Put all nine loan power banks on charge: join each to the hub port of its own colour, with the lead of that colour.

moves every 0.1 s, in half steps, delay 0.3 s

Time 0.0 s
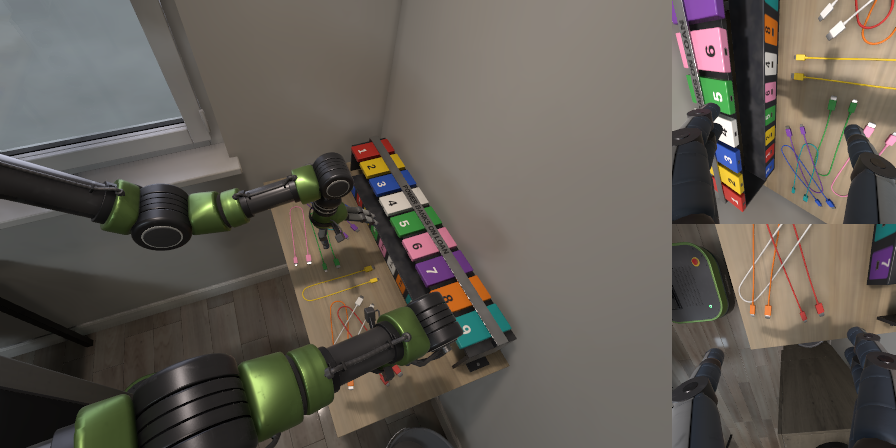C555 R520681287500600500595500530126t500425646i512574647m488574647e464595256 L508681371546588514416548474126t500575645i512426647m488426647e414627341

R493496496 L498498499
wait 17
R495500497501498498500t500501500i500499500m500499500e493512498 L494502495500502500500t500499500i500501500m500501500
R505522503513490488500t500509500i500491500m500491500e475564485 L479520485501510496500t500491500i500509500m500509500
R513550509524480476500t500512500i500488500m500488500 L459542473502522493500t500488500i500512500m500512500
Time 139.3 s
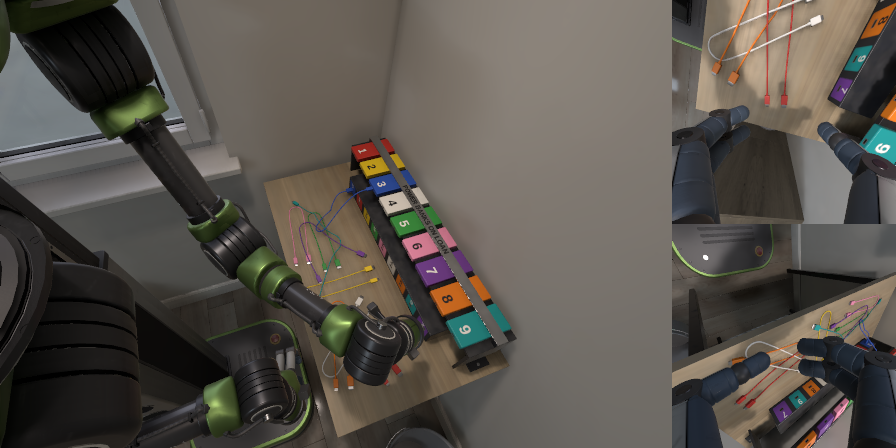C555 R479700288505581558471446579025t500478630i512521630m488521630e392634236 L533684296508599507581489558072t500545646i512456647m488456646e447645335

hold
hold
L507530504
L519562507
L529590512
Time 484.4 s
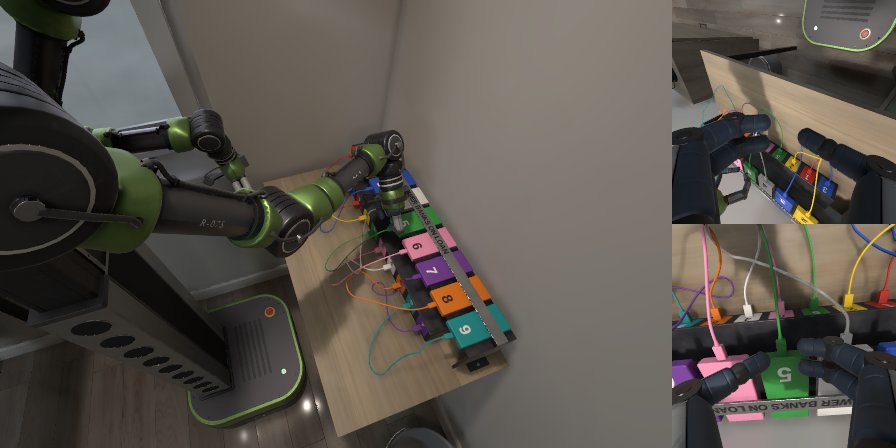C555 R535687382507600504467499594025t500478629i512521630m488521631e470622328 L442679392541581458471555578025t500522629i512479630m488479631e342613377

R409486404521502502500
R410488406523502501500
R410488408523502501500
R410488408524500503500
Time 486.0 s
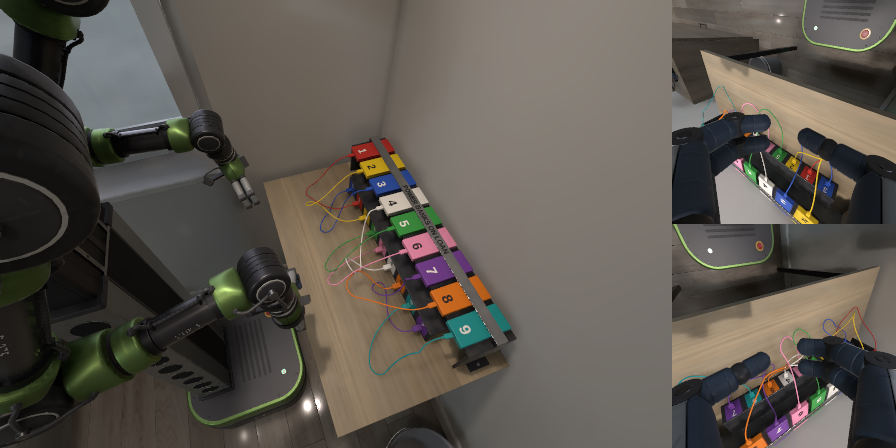C555 R474679322505583555471448581025t500478629i512521630m488521631e387616265 L442678392541581458471555579025t500522629i512479630m488479631e342613377

hold
hold
hold
hold
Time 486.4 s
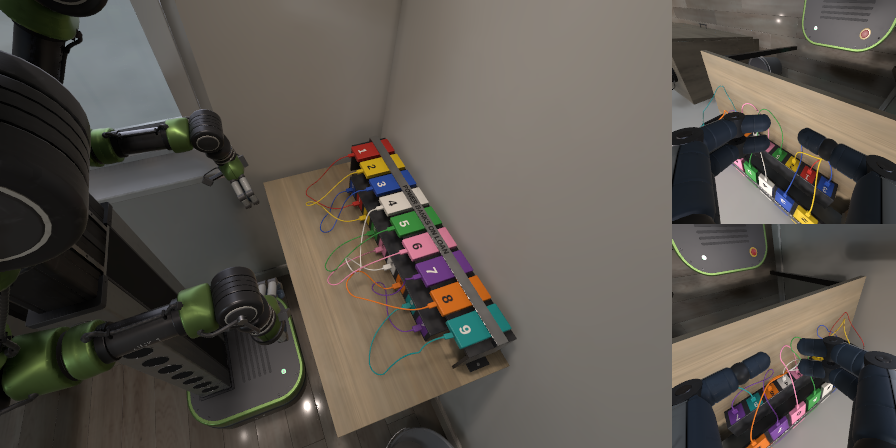C555 R468679319505581558471446579025t500478629i512521630m488521631e383613266 L442678392541581458471555579025t500522629i512479630m488479631e342613377

R501500502
hold
hold
hold
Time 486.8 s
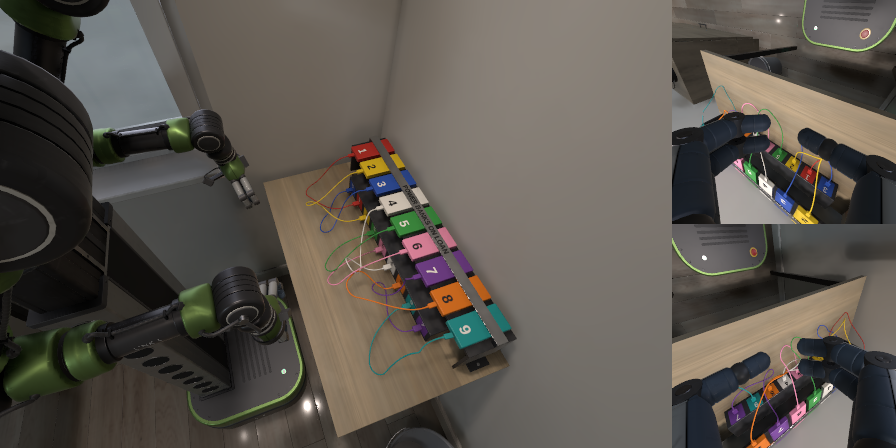C555 R468679319505581558471446579025t500478629i512521630m488521631e383613266 L442678392541581458471555579025t500522629i512479630m488479631e342613378

R534502496494500502500
R569504492488500501500
R601506489484498501500
R615506487480498502500
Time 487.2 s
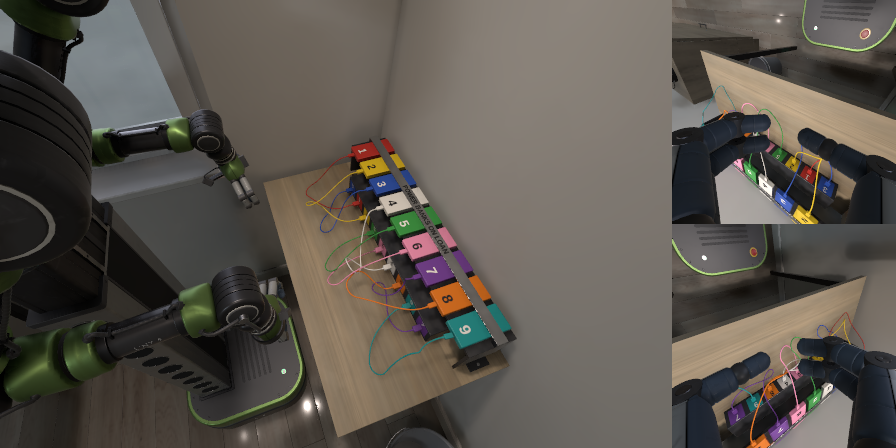C555 R468679319504582558471446579025t500478629i512521630m488521631e384614267 L442678392541581458471555579025t500522629i512479630m488479631e342613378

R625506486478498502500
R627506484475498501500
R625506484475498501500
R625506484475498501500
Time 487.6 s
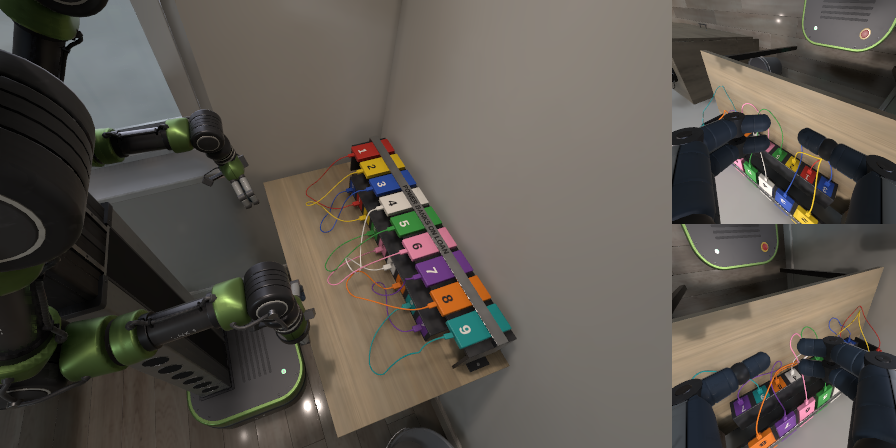C555 R485680317503587549470454584025t500478629i512521630m488521631e400626278 L442678392541581458471555579025t500522629i512479630m488479631e342613378

R623506485475498501500
R623506485477498500500
R623506485477498500500
R625506484477498500500
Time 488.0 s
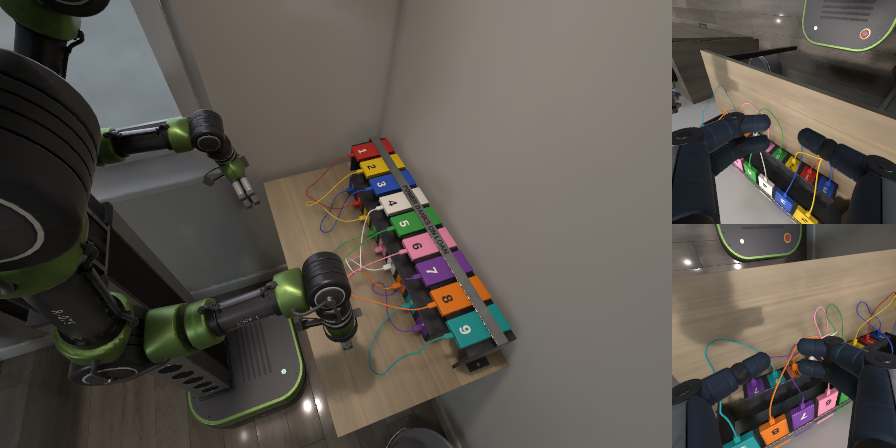C555 R508681314502593536470466589025t500478629i512521630m488521631e422634286 L442678392541581458471555579025t500522629i512479630m488479631e342613378

R625506484475498499500
R623506485475498499500
R621506485477498499500
R619506486477498500500
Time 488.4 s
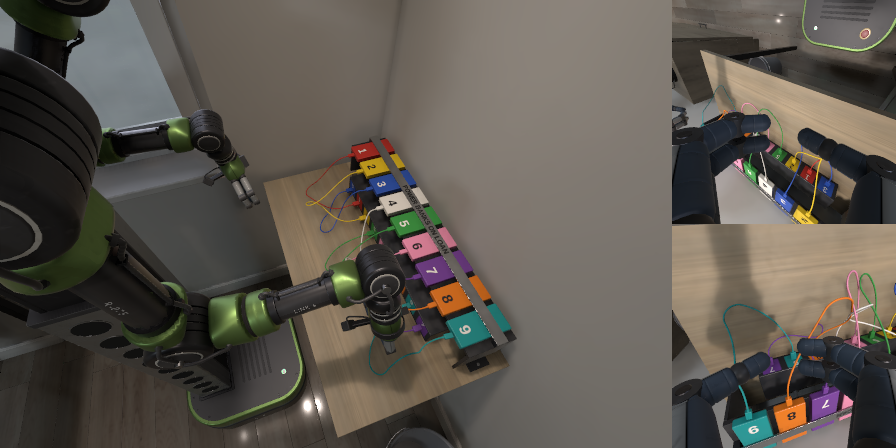C555 R530683311500597523469478592025t500478629i512521630m488521631e444635292 L442678392541581458471555579025t500522629i512479630m488479631e342613377

R611508486479498500500
R597512488481498499500
R574520491485498498500
R550524494
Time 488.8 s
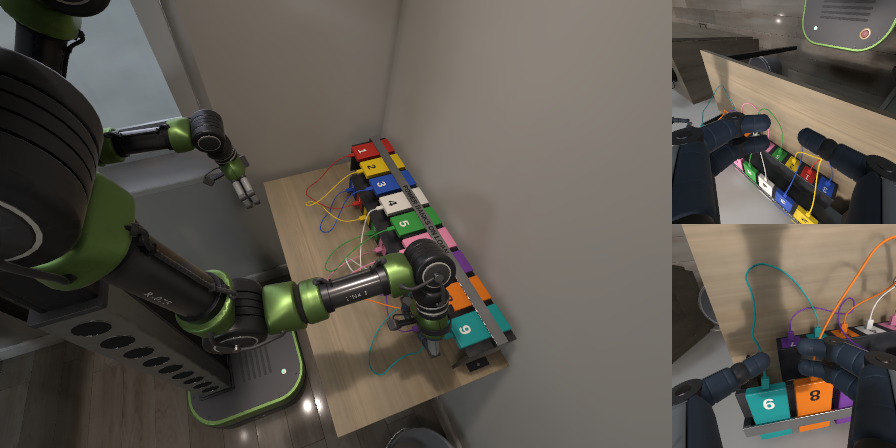C555 R551684308499600509467491594025t500478629i512521630m488521631e465631298 L442678392541581458471555579025t500522629i512479630m488479631e342613377

R526518495
hold
R499500498499500498500
R498498501
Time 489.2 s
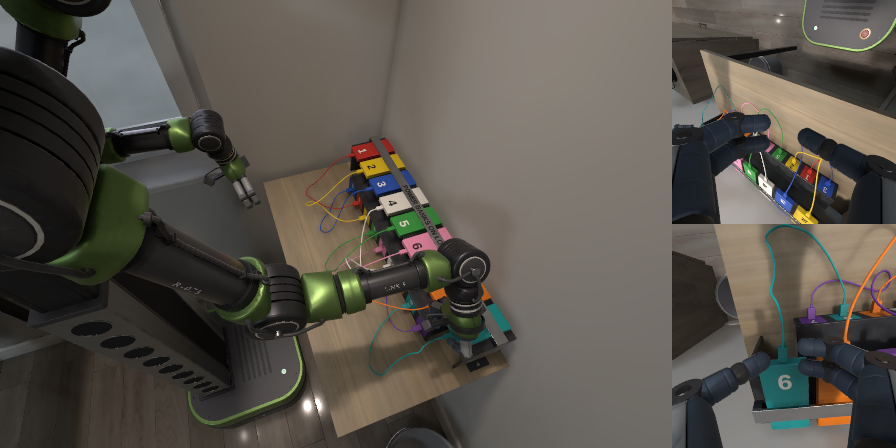C555 R565688306499600501466499594025t500478629i512521630m488521631e476627300 L442679392541581458471555579025t500522629i512479630m488479631e342613378

hold
hold
hold
hold
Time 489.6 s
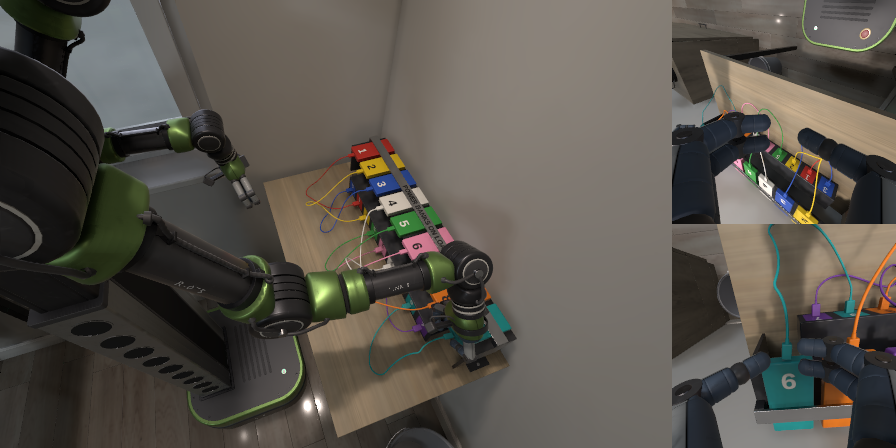C555 R565689306500600500466500594025t500478629i512521630m488521631e476627300 L442678392541581458471555579025t500522629i512479630m488479631e342613377

R496496499
hold
hold
hold
R496510501500506500500
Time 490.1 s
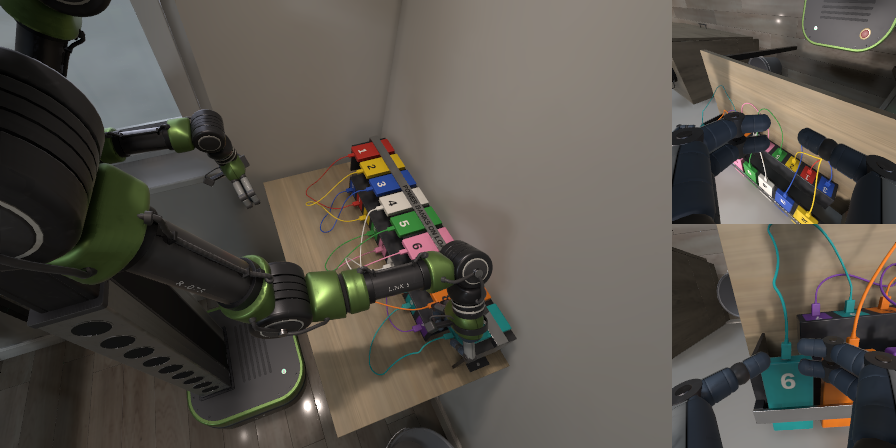C555 R565689306500600500466500594025t500478629i512521630m488521631e476627300 L442678392541581458471555579025t500522629i512479630m488479631e342613377

R495520504500512500500
R493526504498516501500
R495526504498516499500
R497526503499512498500
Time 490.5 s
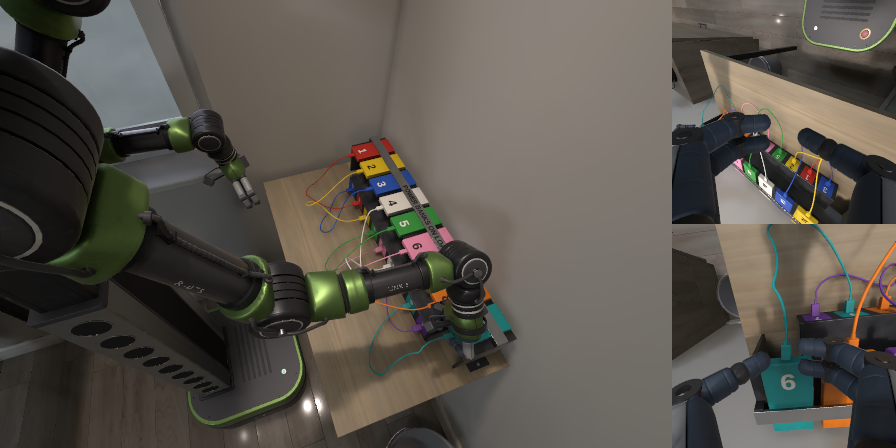C555 R565690306500600500469500595025t500478629i512521630m488521631e476627301 L442678392541581458471555579025t500522629i512479630m488479631e342613377

R496526501
R496520499
R498512499
R498506499
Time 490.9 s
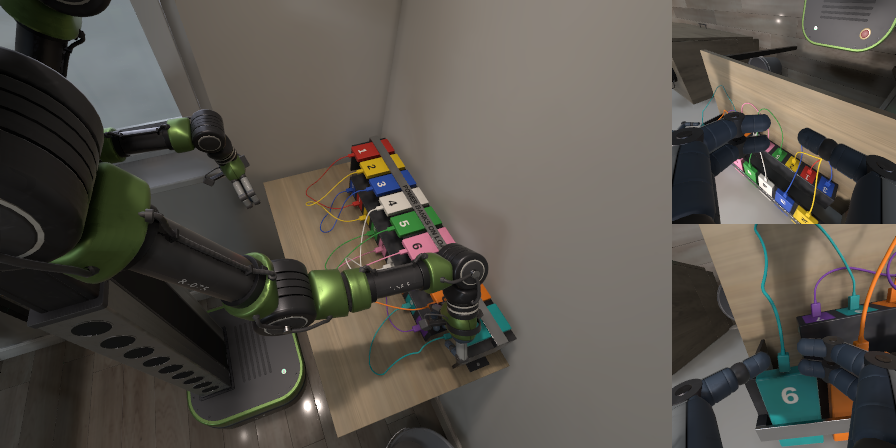C555 R564695307500600500477500597025t500478629i512521630m488521631e478626301 L442678392541581458471555579025t500522629i512479630m488479631e342613378

hold
hold
Rt500504500i500496500m500496500
Rt500505500i500495500m500495500
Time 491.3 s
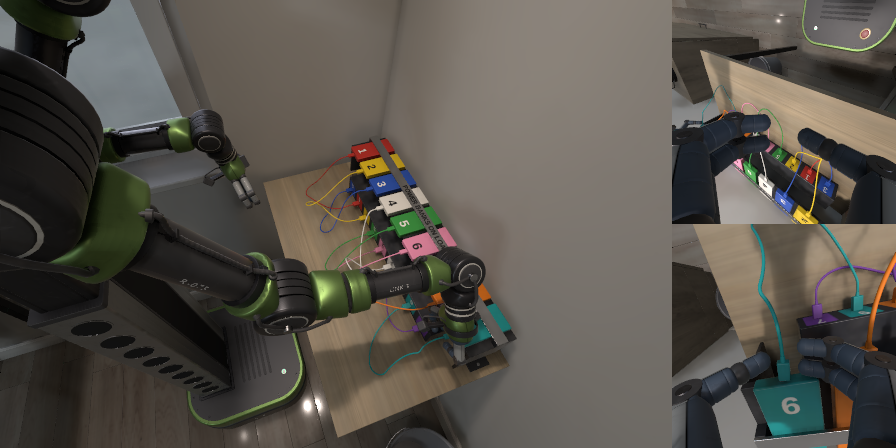C555 R564697307501600500477500597025t500478629i512521630m488521631e478626301 L442678392541581458471555579025t500522629i512479630m488479631e342613377

Rt500505500m500495500
Rt500505500i500495500m500495500
Rt500505500i500495500m500495500
Rt500505500i500495500m500495500
Rt500501500i500495500m500495500
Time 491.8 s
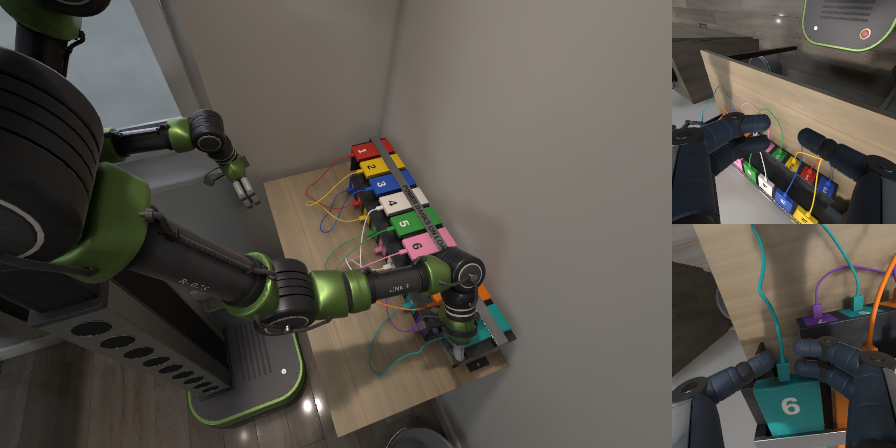C555 R564697307501600500477500597015t500484629i512516630m488516631e478626301 L442678392541581458471555579025t500522629i512479630m488479631e342613378

Rt500499500i500495500m500497500
Ri500495500m500500499
Ri500495500
Rt500501499i500501500m500499499
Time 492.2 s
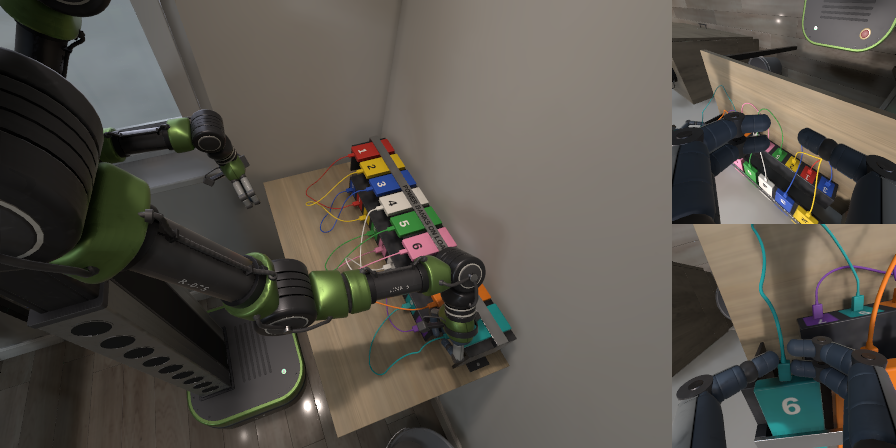C555 R564697307501600500477500597008t500486630i512510630m488512631e478626301 L442678392541581458471555579025t500522629i512479630m488479631e342613378

Rt500504498i500500499m500497499
Rt500503498
hold
Rt500502499
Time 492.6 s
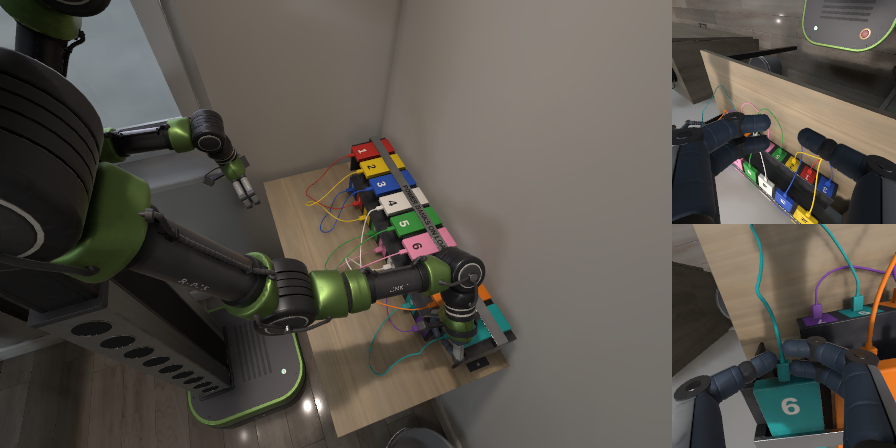C555 R564697307501600500477500597007t500485629i512508630m488512631e478626301 L442678392541581458471555579025t500522629i512479630m488479631e342613378

hold
hold
R499498498500494500500
R499498496500488500500
R498498494500482500500
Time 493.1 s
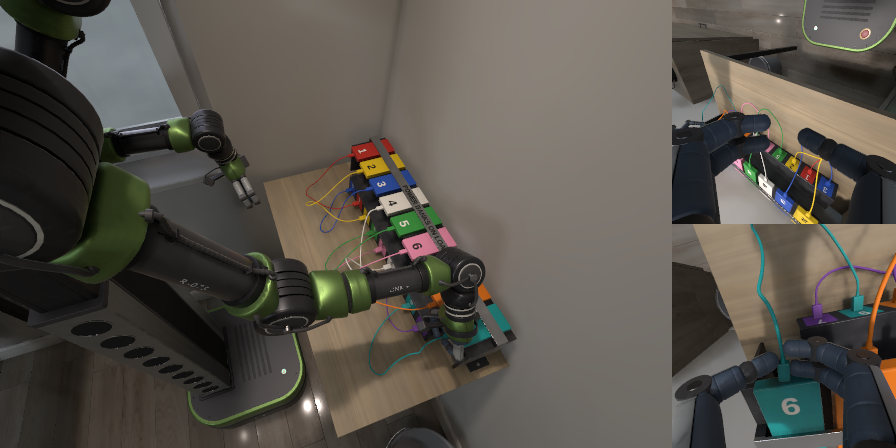C555 R564697307501600500477500597006t500486629i512508630m488512631e478626301 L442678392541581458471555579025t500522629i512479630m488479631e342613378

R498498494498482501500
R501498496
R504498499500494500500m500497499
R504498501t500502499
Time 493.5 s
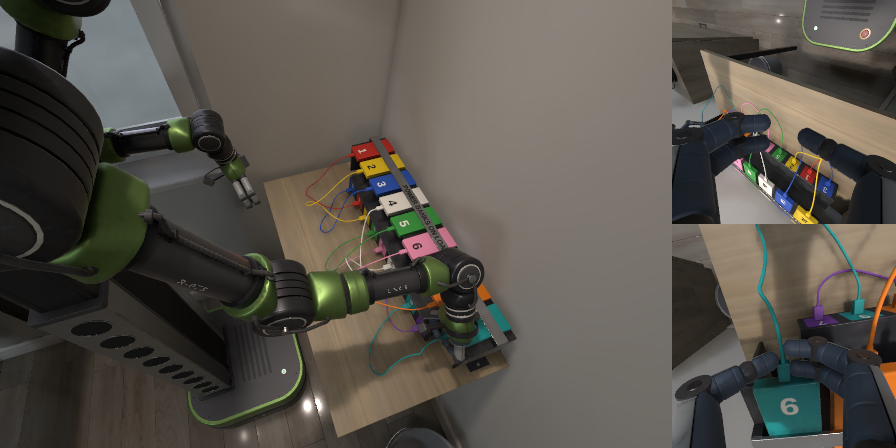C555 R564697306500600500469500595006t500486629i512508630m488512631e476627301 L442678392541581458471555579025t500522629i512479630m488479631e342613378

R507498502
R507498502t500503499i500499500
R509498503503500495500i500498499m500496498
R511496503507500481500t500504498
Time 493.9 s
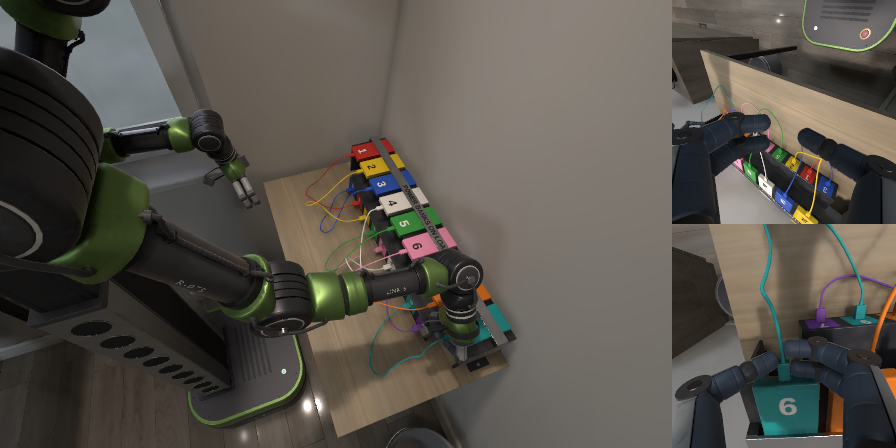C555 R565697306500600500466500594006t500486629i512508630m488512631e476627301 L442678392541581458471555579025t500522629i512479630m488479631e342613378

R512494505513500467500
R510494505517496458500m500495498
R510492505518492455500
R510492505514488463500
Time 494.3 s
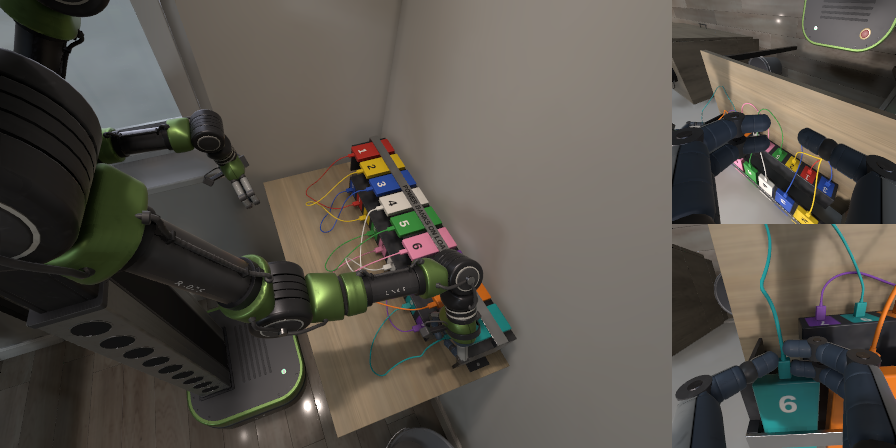C555 R566697306506600502465500594006t500487629i512507630m488512631e473628300 L442678392541581458471555579025t500522629i512479630m488479631e342613377

R510492505511488474500
R512494507506490484500
R515494508
hold
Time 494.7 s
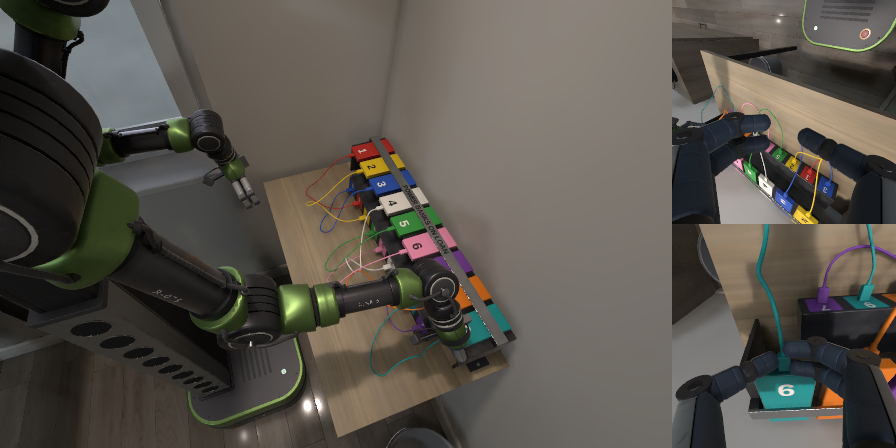C555 R567696307528595512461500592006t500487629i512507629m488511631e461632296 L442678392541581458471555579025t500522629i512479630m488479631e342613377

hold
R507494504
R501494502
R498496501502500499500t500501499i500502501m500499499
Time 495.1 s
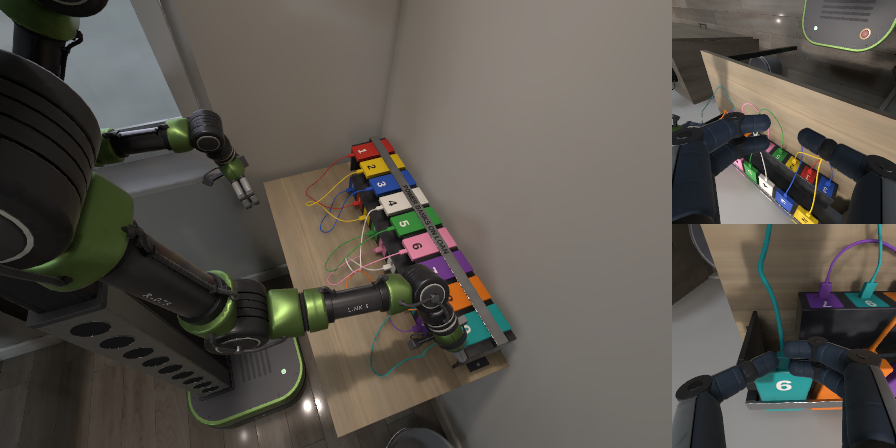C555 R567696307532594514458501591005t500487629i512507629m488511631e459633296 L442678392541581458471555579025t500522629i512479630m488479631e342613377

R496498501t500499499i500505501m500502499
R496498501t500494500i500511502m500509500
Rt500494500i500511501m500509500
Rt500494501i500508501
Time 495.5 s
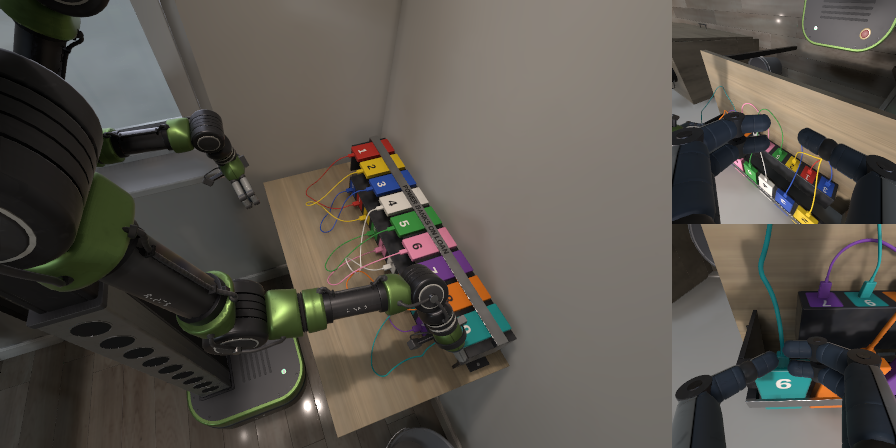C555 R567696307532594515458500591006t500486629i512508629m488510631e458633295 L442678392541581458471555579025t500522629i512479630m488479631e342613377

Rt500497500
Rt500499500
R498496501499500502500
R498486501495504512500t500501500
